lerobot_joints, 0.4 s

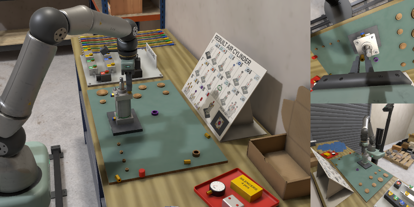R joints 14 24 54 99 -21 68 -121, 471 221 1046, 0 0 -100, 24 97 0, 15. Torso joints 487. Base. Camera 244 -1004 1667, 23 84 -49, 96 -26 -1
{"j1.pos": 14.4, "j2.pos": 24.1, "j3.pos": 53.6, "j4.pos": 99.1, "j5.pos": -20.7, "j6.pos": 67.6, "j7.pos": -121.3, "grip.pos": 13, "t1.pos": 487.3, "forward.pos": 0.0, "left.pos": 0.0, "turn_left.pos": 0.0}

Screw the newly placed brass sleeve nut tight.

{"j1.pos": 8.6, "j2.pos": 21.4, "j3.pos": 45.0, "j4.pos": 99.2, "j5.pos": -16.0, "j6.pos": 66.2, "j7.pos": -87.2, "grip.pos": 10, "t1.pos": 487.3, "forward.pos": 0.0, "left.pos": 0.0, "turn_left.pos": 0.0}
